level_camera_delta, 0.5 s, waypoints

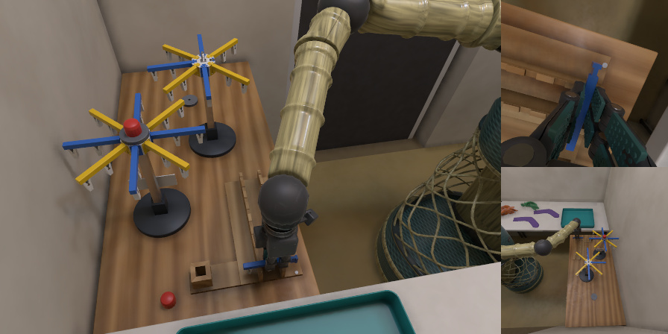R 57 712 337, 0 100 0, 17 0 -98, 11. Base. Camera 1497, 0 76 65, 100 0 0

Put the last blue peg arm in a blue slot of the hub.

R499458502500504500489 B500500500
